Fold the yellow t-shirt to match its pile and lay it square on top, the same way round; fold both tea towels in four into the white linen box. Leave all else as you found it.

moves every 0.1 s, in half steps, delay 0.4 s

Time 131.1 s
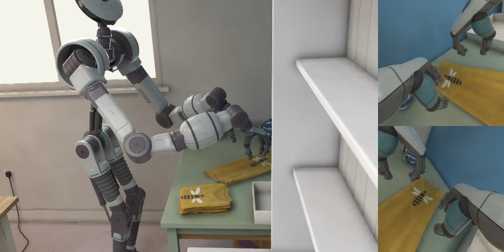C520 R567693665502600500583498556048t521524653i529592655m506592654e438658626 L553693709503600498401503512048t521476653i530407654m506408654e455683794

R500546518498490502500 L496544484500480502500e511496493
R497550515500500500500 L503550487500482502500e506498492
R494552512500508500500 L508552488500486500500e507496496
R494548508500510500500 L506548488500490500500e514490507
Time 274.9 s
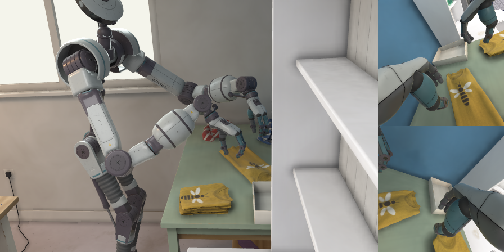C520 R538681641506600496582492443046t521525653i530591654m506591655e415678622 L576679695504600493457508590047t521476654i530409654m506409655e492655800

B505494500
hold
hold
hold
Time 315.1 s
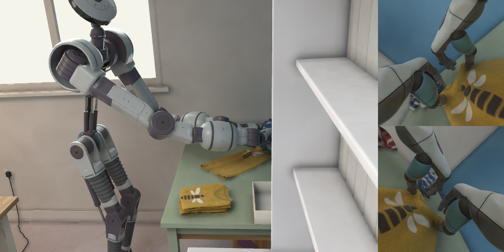C520 R596713721543586527545453576033t521531653i530584654m506585655e457651664 L581713744543586527411546495033t522468653i530415655m506416655e440687796

R500460502495518524500 L508464510488514529500
R496476499498524517500 L506478509490518521500
R485488497500532510500 L502488510492522512500
R468492495503534503500e473516451 L500494508495524507500
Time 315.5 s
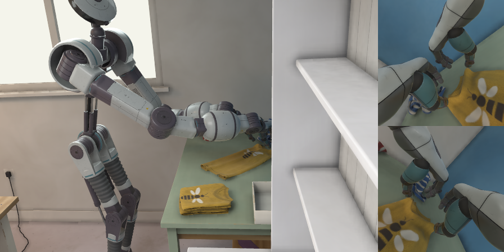C520 R596700721532593519559465573046t521525653i530591654m506591655e460641654 L583702745529594518405530499046t521475653i530409655m506409655e448683799

R456490494502534502500e460532452 L500492508495526507500
R446492490502534502500e448552462 L500494508495524507500
R440496489503534503500e441566474 L500498510495524507500
R435496484503534503500 L500500510495524507500
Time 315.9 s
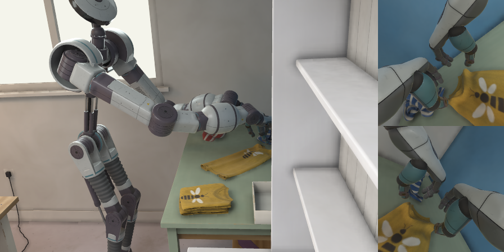C520 R592697721527596513575471559046t521525653i530591654m506591655e459639646 L583699747520597510403519512046t521475653i530409655m506409655e452679805

R429494483503534503500 L500498510495524507500
R424496480503534503500 L498498509495524507500
R420498483503534503500 L498498509495526507500
R420500481501534504500 L500498508494526508500e516476535
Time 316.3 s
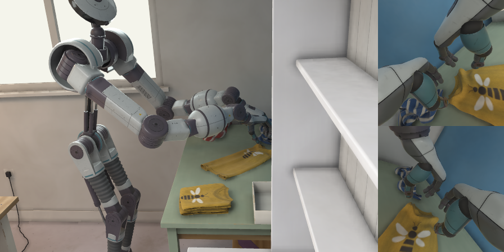C520 R580695718527596508588472539046t521525653i530591654m506591655e447651639 L583699748517598505405515529046t521475653i530409655m506409655e454676813

R420500483501534504500 L502498508495524507500e517476531
R427500484501536504500 L501500506495524507500
R431502485499534504500 L501500504495524507500
R436502488499534504500e465532518 L501500506497520505500
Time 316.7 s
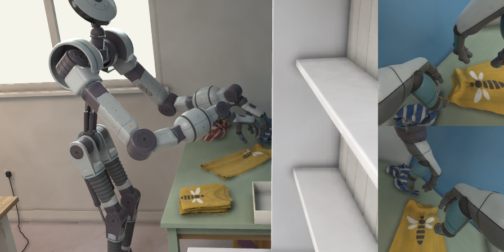C520 R563695714527596504595473516046t521525653i530591654m506591655e433664637 L583698750512599499412511545046t521475653i530409655m506409655e457672820

R438504489499534504500e470528521 L501500506499514504500
R441506491499536504500e471530527 L501502504501512504500
R441510491499536504500e472530531 L502502502501510504500
R443510492499534504500 L502502502501510504500
